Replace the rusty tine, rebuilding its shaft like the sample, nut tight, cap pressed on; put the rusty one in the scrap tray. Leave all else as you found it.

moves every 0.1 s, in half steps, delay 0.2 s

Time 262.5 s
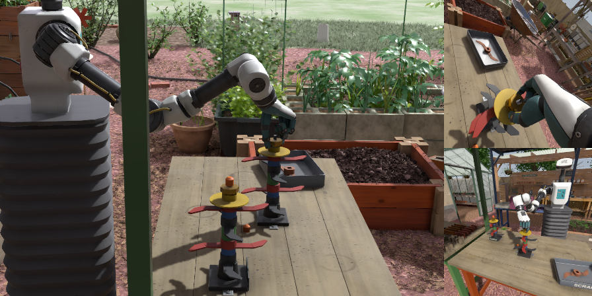C518 R538637690500600500569500572024t515519625i515574626m507544574r490540566l478539559e450618688

Rt501513497i502488497m500500497r500500497l501500497
R496494501500530500500t500510498i501491498
R496496501500572500500t500508498m500500497r500500497l501500497
R496494501500602500500m500500497r500500497
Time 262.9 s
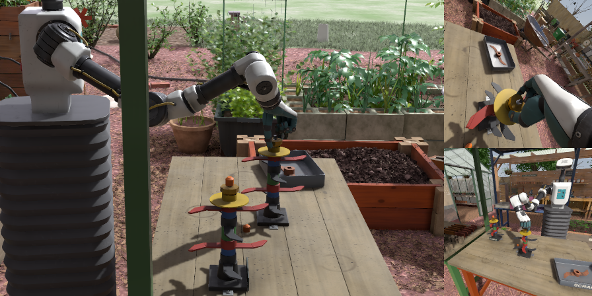C518 R538637690499600500561500579021t515521624i515572625m507544572r490540564l479539558e453613687

R497494503500614500500t501508499m500500497l501501498
R497494503499618499500i501489498m500500497r500500497l500500498
R497494503499618499500m500500497l500500498
R497496503500618500500t502510498i501487497m500500497r500501497l500500498
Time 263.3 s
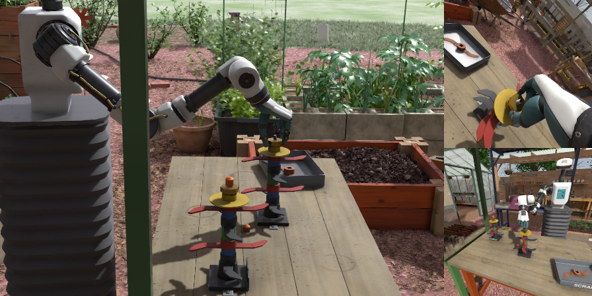C518 R538637690499600500597501525021t514522624i515572625m507544568r490540561l479540555e447625691

R497496503499616501500t502513498i502486497m500500497l500501498
R497494503499616501500t502515497i502484496r500501498
R497494503499618501500t502517496i502482496m500501498r500501498l500501499
R497494503499616501500t502519496i502480495l500501499
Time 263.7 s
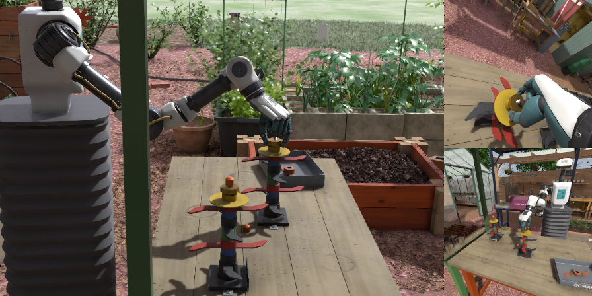C518 R538637690500600501586501449021t515522624i515572625m507544565r490541558l479540552e447628706

R497494503499612501500t502519495r499501499
R497494503497586500500t501510498i501490498
R497494503497550500500t500499500i501500500m500499501r500500501l500499501
Rt500498500i500502500
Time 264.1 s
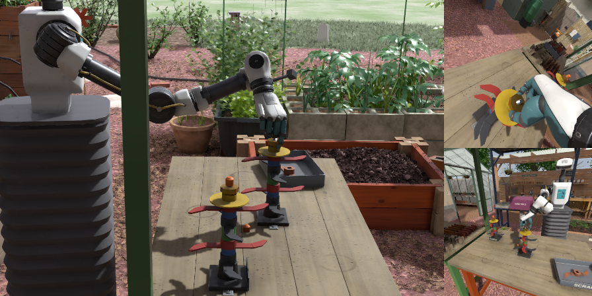C518 R538637690500600501527501404021t514522624i515571625m507545563r490541556l478541551e454618718

R496494501500502500500t501496500i500504500
R497496503500476500500t501495500i500505500m500500503r500500502l501500502
R497496503500438500500m500500506l501498503
R497498500500408500500m500500506r500499506l501499505
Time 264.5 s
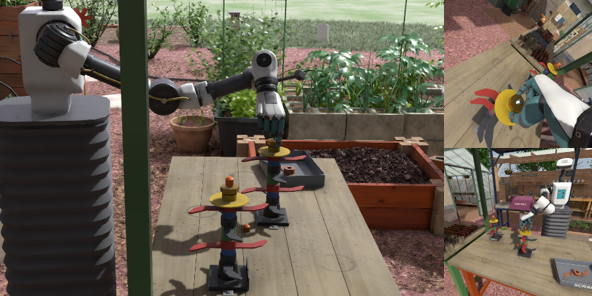C518 R538636690500600500515500401026t514519624i515575625m507544564r490541557l478540552e457612720

R496496499500394500500m500500506
R497498500500388500500m500500504r500500504
R497496503500384500500m500500503r500500502l500500502
R497496503500384500500r500500502
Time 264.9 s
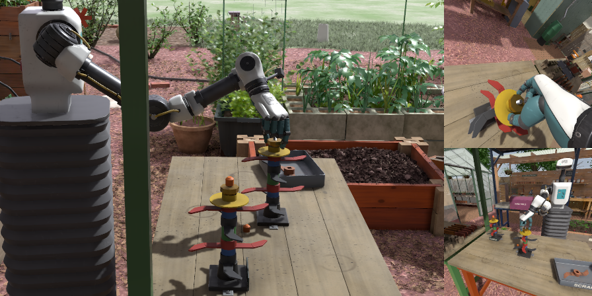C518 R538637690500600500568501427030t515515624i515578626m507544572r490540563l479539557e451623715

R497496503500384500500l500500502
R497496503501386499500
R497496503501386499500r500500501
R499496501503386500500t501505500i500495500
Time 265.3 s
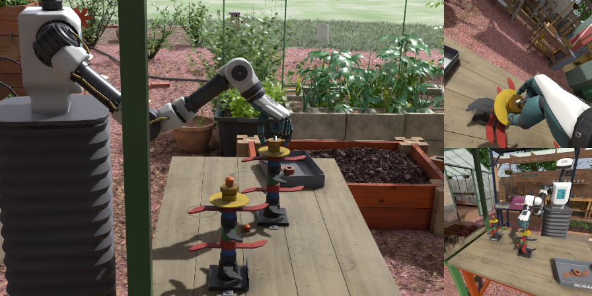C518 R538637690499600499600501495031t515515624i515578626m507544574r490540565l479539559e446628701

R499496501501386501500
R497494503503400500500t500505500i499495500
R497494503503438500500t500504500i500495500
R496496501501472499500t499502500i500497500
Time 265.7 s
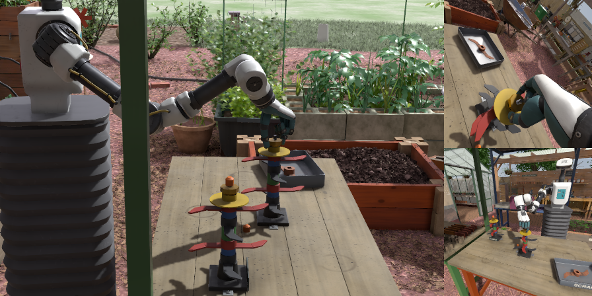C518 R538637690499600499575501566025t515519624i515574626m507544574r490540566l479539560e449620688

R496496501500490500500t500510498i501490498m500500499r500500498l500500498
R496496501500510500500t501518496i502483496m500500497r500500497l501500497
R496496501500550500500t502520495i503480494
R496496501500590500500t502521495i503479494m500500497r500500497l501501497
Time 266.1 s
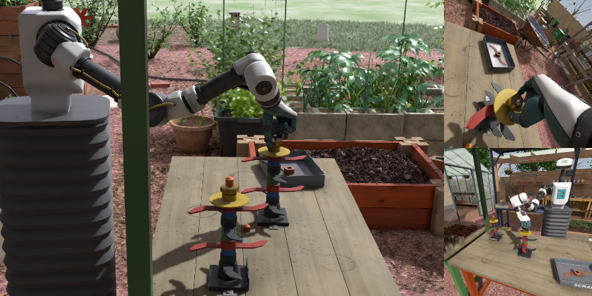C518 R538637690500600500560500580022t515521624i515572626m507544573r490540565l479539559e453613687

R496496501500610500500m500500497r500500497
R497494503500614500500m500500497l500500498
R497494503499616499500m500500497r500500497l500500498
R497494503499620499500
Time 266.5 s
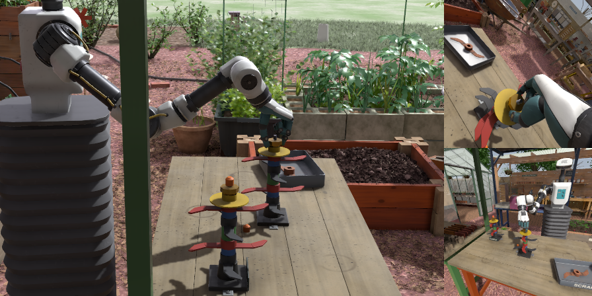C518 R538637690499600500594501534020t514522624i516572625m507544569r490540561l479540555e447623689

R497494503499618499500m500500497r500501497l500501498
R497494503499616501500
R497494503499618501500t503520495m500500497r499501498l500501498
R497494503499616501500
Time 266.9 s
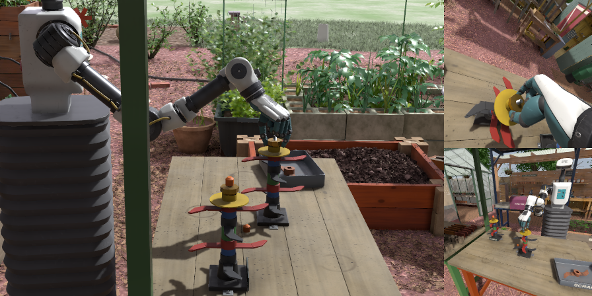C518 R538637690500600501590500457021t514522624i516571625m507544566r491541558l479540553e446629704

R497494503497612500500
R497494503497602500500m500501499r500501499l500501499
R497494503497566500500
R497494503499530501500
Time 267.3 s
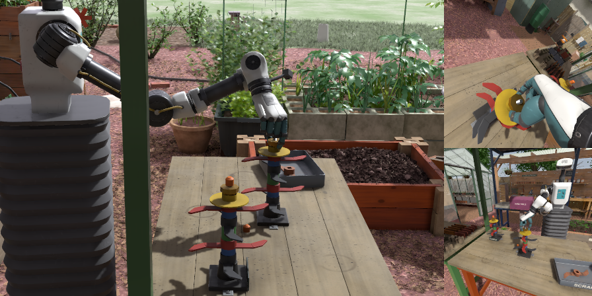C518 R538637690500600501536501407021t515522624i516571625m507544563r490541557l478541551e453620717

hold
hold
hold
hold
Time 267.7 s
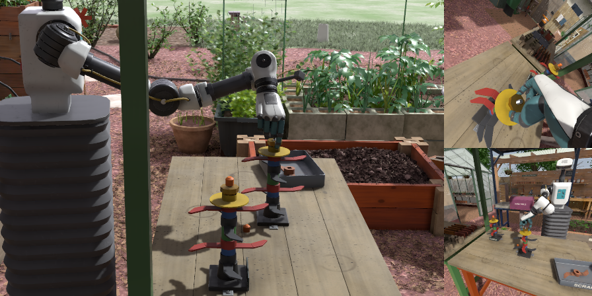C518 R538637690500600501515501401021t515522624i516571625m507545563r490542556l478542551e457613719

hold
R497492503
hold
Rt504520495r500501500
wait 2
R499492504499504499500t502510498i501489498
Rt499500500i500500501r500499500
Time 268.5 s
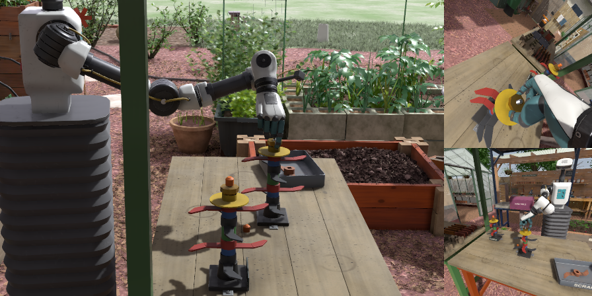C518 R538637690500600500516501401021t515522624i516571625m507545563r490543556l478542551e457613719

Rt499498500i500502500
R499494501500492500500t500496500i500503500
R497496500500458500500t500496500i500503499
R497498500500422500500
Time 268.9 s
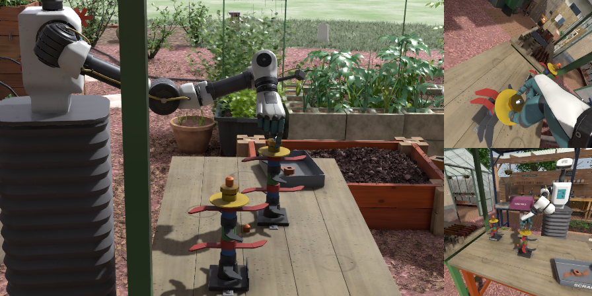C518 R538636690500600500514500401024t514520624i515574626m507545563r490542556l478542551e458612720

R494500500500398500500t500498500m500499504r500499502l500499501
R494496500500390500500i500501500m500499506r500499506l501498505
R496496501500386500500m500500507r500499506l500498504
R499496501500386500500m500500506l501498504
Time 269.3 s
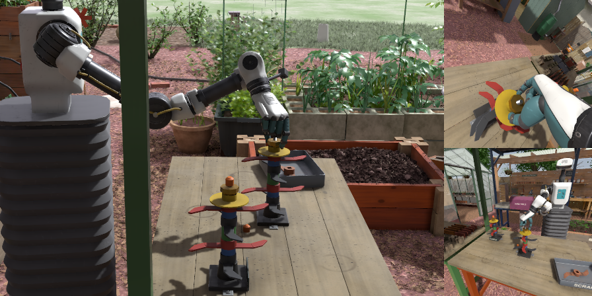C518 R538637690500600500561500421029t515517624i515577625m507544565r490541557l478541551e452622716

R499498501500384500500m499500505r500500502l501498503
R497496503500386500500r500500502
R497496503501386499500m500500502r500500502l500500502
R497496503503386500500t501503500i500497500r500500503l500501502
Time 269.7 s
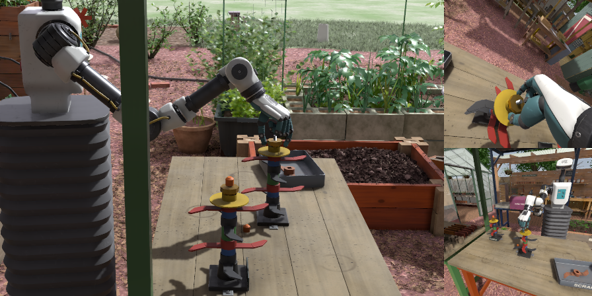C518 R538637690499600500599501486029t515517624i515577625m506544572r490540563l479538557e447628703

R497496500503386500500t501505500i500495500m500500501l500501502
R497496500503388500500t500505500
R496496501501418499500t500504500i500495500
R497494503501456499500
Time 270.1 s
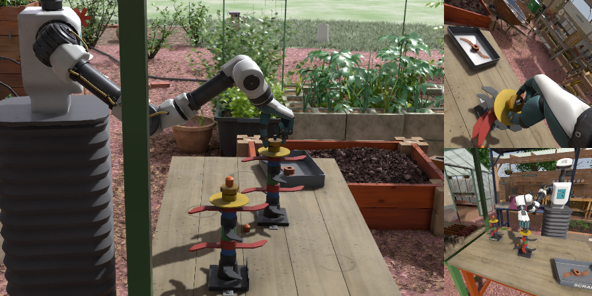C518 R538637690500600499581501559024t515520624i515574625m506544574r490540566l479539559e448622689

R496496504500484500500t501520495i502480495m500500498r500500498l500500498
Rt503535489i505467488m500500497r500500497
R496496501500530500500t504541484i506462483m500500497l501500497
R497496503500572500500m500500497r500500497
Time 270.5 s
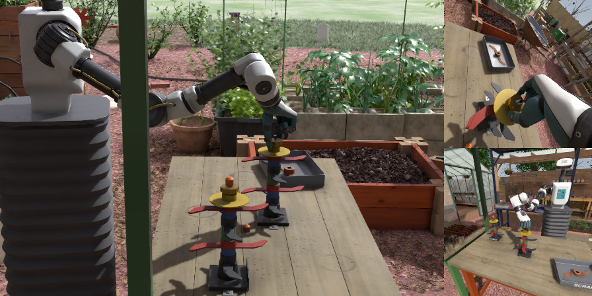C518 R538637690500600500560500580021t515521624i516571625m506544573r490540565l479539558e453613687

R496496504500602500500t507541483i500462482m500500497r500500497l501501497
R499496501500614500500i503462483m500500497
R500496500500618500500t507540483i505462483m500500497r500500497l500500498
R499496501500616500500m500500497l500500498
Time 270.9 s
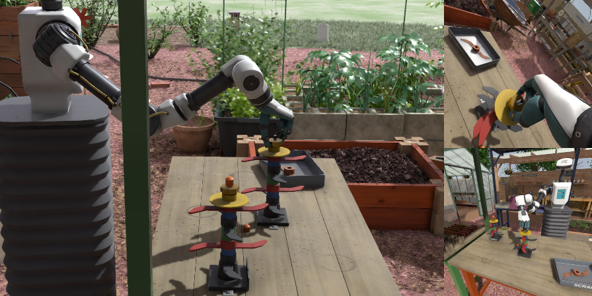C518 R538637690500600500590500543019t514523624i516570625m506544569r491540561l479540555e448622689

R499496501497616500500t507540483m500500497r499500497l500500498
R499496501497616500500
R497496503499618501500m500501498r500501498l500501498
R497496503499618501500
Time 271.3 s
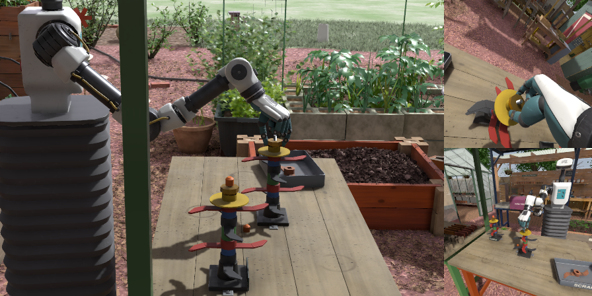C518 R538637690500600501594500466019t515523624i517570625m506544565r490540558l479540553e446629702

R497496503499616501500
R497496503499610501500m500501499r499501499l500501499
R496494501499588501500t503521494i502479494m500500499r500501500
R496494501499552501500t500499500i500499500m500499500r500499500l500500501
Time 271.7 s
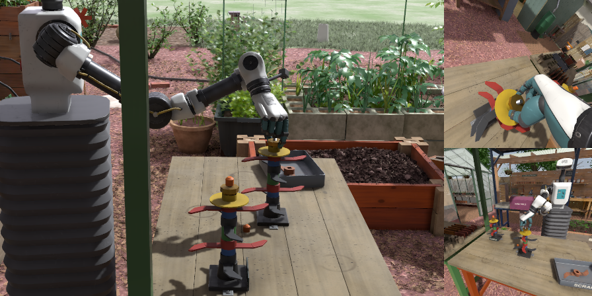C518 R538637690500600501543501410020t516523624i516570625m506545564r491541557l479541551e452622716

Rt500498500i500502500m500499501r500499501l500499501
R497496503500500500500t500496500i500504500m500500501
R497496503500474500500t500492500i500507500m500500503r500500502l500500502
R497496503500438500500t500493500i500508500m500500506l500500502
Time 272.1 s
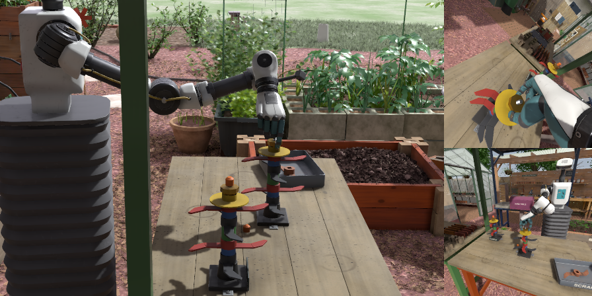C518 R538637690500600500513500401023t516520624i516573625m506544564r490541557l478541552e458612719

R496498501500408500500t499497500i499503500m500500506r500501504l501499505
R496496499500394500500t499501500i499499500m500500506r500499504l500499503
R497496500500388500500m500499505r500500503l500500503
R497496500499386499500r500500502l500500502
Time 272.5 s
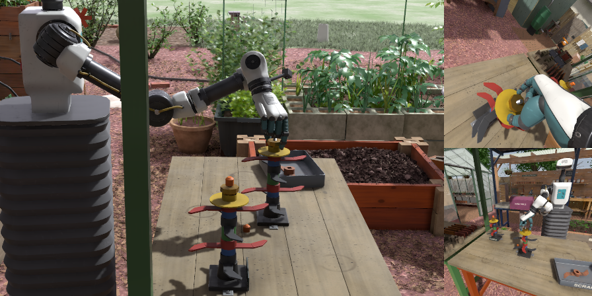C518 R538637690500600501554501416033t515514624i516579625m506544570r490541561l478540555e453620717

R497496503499384499500m500500502r500500502
R497496503500386500500r500500502l500500502
R497496503501386499500r500500502
R497496503503386500500r500500502l501500501
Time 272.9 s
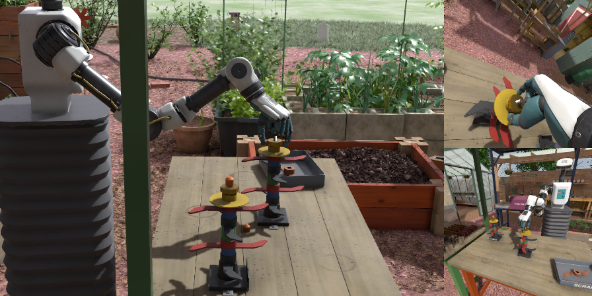C518 R538637690500600499597500477030t515515624i515578625m506543574r490540564l478540558e447628705

R497496503503386500500t500505500i500495500l501499501
R499496501501386501500
R499496501503400500500t500505500i500495500
R497494503503438500500t500504500i499500500
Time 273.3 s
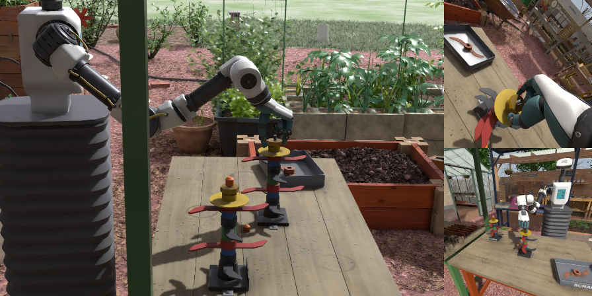C518 R538637690500600499586501551027t515517624i515575625m506544574r490540566l479539559e447623690

R496494501501472499500t501511498i501489498m500500499r500500499l500500499
R496496501500490500500t502526493i503474492m500500497r500500497l500500497
R496496501500510500500t502529491i504472491l501500497
R497496503500552500500t502529491i504471490m500500497r500500497
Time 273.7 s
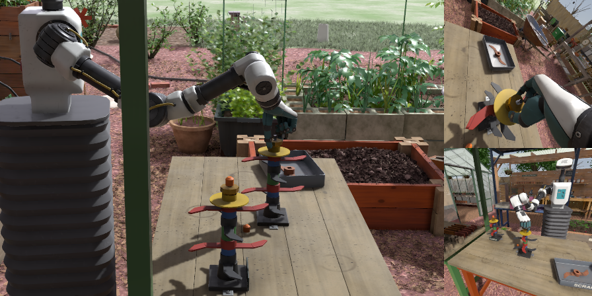C518 R538637690500600500560500580021t515521624i515572625m506544574r490540565l479539559e453613687

R497496503500590500500t503533489i505468488m500500497r500500497l501501497
R497496503500610500500m500500497
R497496503500616500500t504534488i506467487m500500497r500500497l500500498
R497496503499618501500t505538485i505463484m500500497r499500497l500500498
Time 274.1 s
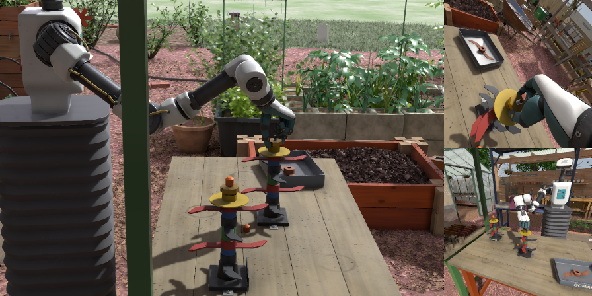C518 R538637690500600500586500551020t514523624i515571625m506544570r491540561l479540555e449620688

R497496503497618500500t506540484i507461483m500500497l500500498
R497496503497618500500m500500497r500501498l500501498
R497496503499618501500m500500497r500501498
R497496503499618501500m500501498l500501499
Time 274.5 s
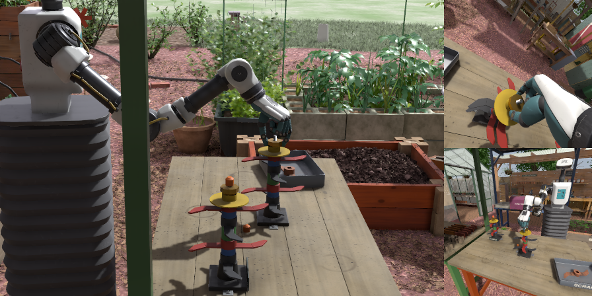C518 R538637690500600501597500476019t514523624i516571625m506544566r490540558l479540553e446629700

R497496503499614501500
R497496503499612501500m500501499r500501499l500501499
R497496503499602501500
R497494503499568501500
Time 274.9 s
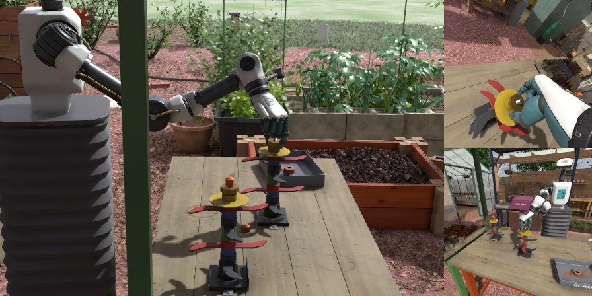C518 R538637690500600501552501415020t514523624i516571625m506545563r490541557l478541552e451623715

R496494501499530501500r499502499
hold
Rt510539484
hold
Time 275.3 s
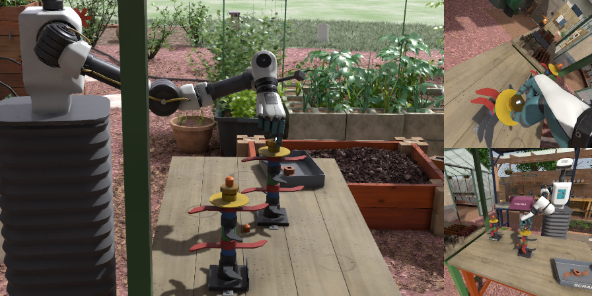C518 R538637690500600500515500401020t511523624i516571625m506545563r490543556l478542551e457613719

R496496501500502500500t505521494i502479494
R496496501500504500500t499500500i500499500
Rt499498500i500502500
R497496503500500500500t499496500i500504500
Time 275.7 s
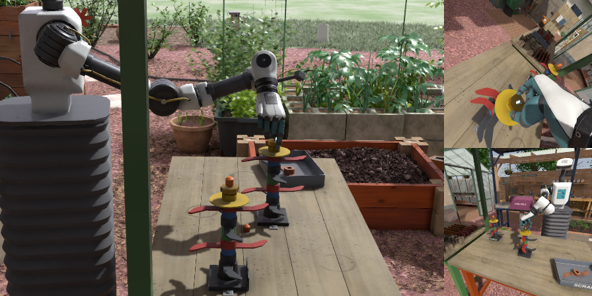C518 R538637690500600500515500401020t512523624i517571625m506545563r490543556l478542551e457613719

R497496503500476500500t501492500i500507500m500499503r500499502l500499501
R497496503500440500500t502493500i499508500m500499507r501496504l501497503
R496496501500408500500t503497500i499503500m500498507r500499505l501498505
R494494500501394499500i499499500m500500506r500499503
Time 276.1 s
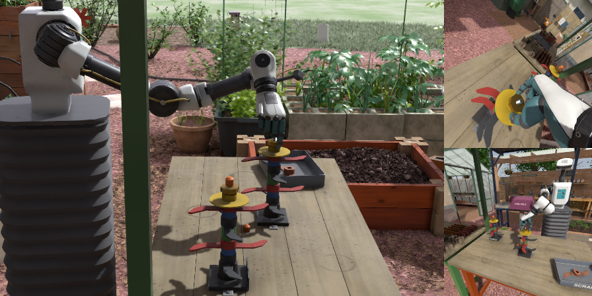C518 R538637690500600500524500403030t512516624i517577625m506544564r490542557l478541551e457613719

R496494501501388499500m500500505r500501505l500500502
R497494500499384499500t501501500l500500502
R499496501499384499500t501505500i500495500r500499505l500500504
R499496501500384500500m500500501r500499503
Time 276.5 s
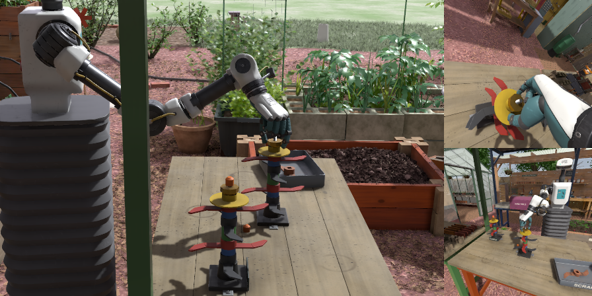C518 R538637690499600501581501442031t514515624i515578625m506543573r490541562l478539556e449626712

R497494503501400499500i499495500
R497494503501438499500t500504500i500495500
R496496504503472500500i499500500
R497496506501490501500t500504500i501500500
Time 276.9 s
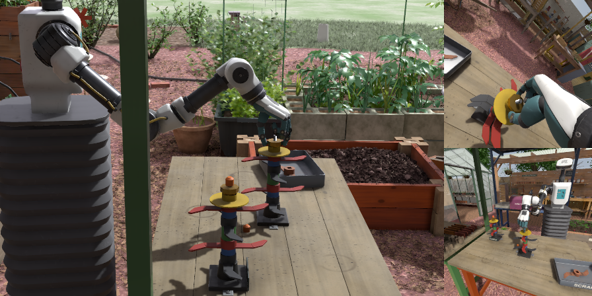C518 R538636690500600499600500509025t515519624i515574626m506543574r490540566l478539560e446628697

R497496503500494500500t501511498i502487497m500500499r500500499l501500499
Rt503525493i504471491m500500497r500500497l501500497
Rt504535488i505464487
Rt504536487i505464486m500500497r500500497l501500497
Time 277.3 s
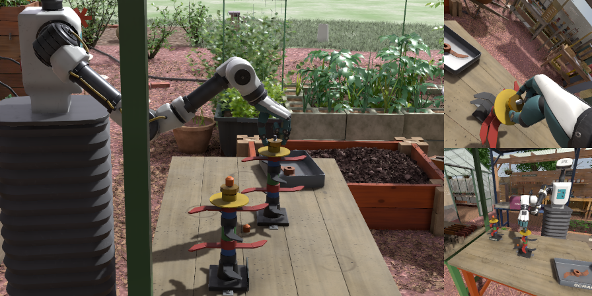C518 R538636690500600500598500518021t515522624i516573625m506543573r490540566l479539559e446627694

Rt505539484i506462484m500500497r500500497l501500498
R497496500500504500500m500500497r500500497l500500498
R497496500500524500500m500500497r500500497l500500498
R497496503500552500500m500500497r500500497l500500498
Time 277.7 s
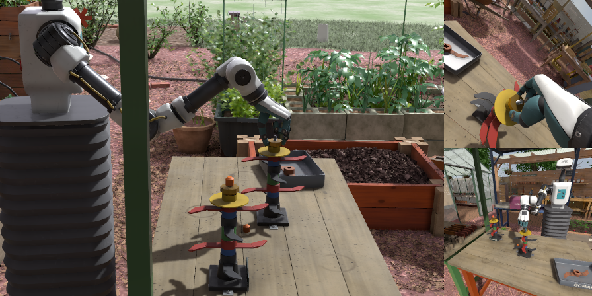C518 R538637690500600500598500518019t514523624i516571625m506543569r490540562l479539556e446627693

R497496503500572500500
R499496501500578500500t509538484i504461483m500500497r500501498l500501498
R497496500499580501500
R496496499499580501500
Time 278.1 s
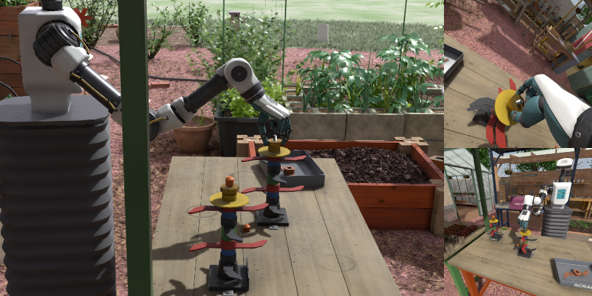C518 R538637690500600501599500484019t509524624i518571625m506543566r490540559l479540553e446628699

R496496499499578501500t513538484i504462483m500501498r499501499l500501499
R494496497497578500500
R494496497497566500500t517539484m500501499r500501499l500501499
R493496498499548501500
